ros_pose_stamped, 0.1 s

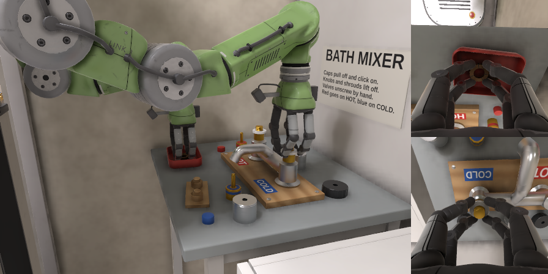R 522 -40 97, 0 0 -100, 0 100 0, 14, tips 19 -14 146, 18 16 146, -18 12 146, -18 -11 146. L 326 187 24, 0 0 -100, 0 100 0, 11, tips 19 12 146, 18 -15 146, -18 -14 146, -18 13 146. Base. Camera 178 -641 341, 24 92 -30, 97 -25 -2
right_pose: {position: {x: 0.5221, y: -0.0404, z: 0.0967}, orientation: {x: 0.001, y: -1.000, z: 0.000, w: 0.001}}
right_gripper: {position: 0.0139}
right_thumb: {thumb_x: 0.0191, thumb_y: -0.0144, thumb_z: 0.1458}
right_index: {index_x: 0.0184, index_y: 0.0156, index_z: 0.1461}
right_middle: {middle_x: -0.0184, middle_y: 0.0122, middle_z: 0.1458}
right_ring: {ring_x: -0.0184, ring_y: -0.0112, ring_z: 0.1462}
left_pose: {position: {x: 0.3262, y: 0.1870, z: 0.0236}, orientation: {x: 0.001, y: -1.000, z: -0.002, w: 0.001}}
left_gripper: {position: 0.0109}
left_thumb: {thumb_x: 0.0191, thumb_y: 0.0122, thumb_z: 0.1458}
left_index: {index_x: 0.0184, index_y: -0.0147, index_z: 0.1460}
left_middle: {middle_x: -0.0184, middle_y: -0.0141, middle_z: 0.1456}
left_ring: {ring_x: -0.0184, ring_y: 0.0132, ring_z: 0.1465}
base: {forward: 0.0000, left: 0.0000, turn_left: 0.000}

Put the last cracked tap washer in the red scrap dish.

right_pose: {position: {x: 0.5221, y: -0.0404, z: 0.0962}, orientation: {x: 0.001, y: -1.000, z: 0.000, w: 0.002}}
right_gripper: {position: 0.0149}
right_thumb: {thumb_x: 0.0191, thumb_y: -0.0154, thumb_z: 0.1459}
right_index: {index_x: 0.0184, index_y: 0.0163, index_z: 0.1460}
right_middle: {middle_x: -0.0184, middle_y: 0.0131, middle_z: 0.1456}
right_ring: {ring_x: -0.0184, ring_y: -0.0122, ring_z: 0.1462}
left_pose: {position: {x: 0.3263, y: 0.1870, z: 0.0236}, orientation: {x: 0.001, y: -1.000, z: -0.002, w: 0.000}}
left_gripper: {position: 0.0120}
left_thumb: {thumb_x: 0.0191, thumb_y: 0.0128, thumb_z: 0.1457}
left_index: {index_x: 0.0184, index_y: -0.0155, index_z: 0.1459}
left_middle: {middle_x: -0.0184, middle_y: -0.0151, middle_z: 0.1456}
left_ring: {ring_x: -0.0184, ring_y: 0.0137, ring_z: 0.1464}
base: {forward: 0.0001, left: 0.0000, turn_left: 0.000}
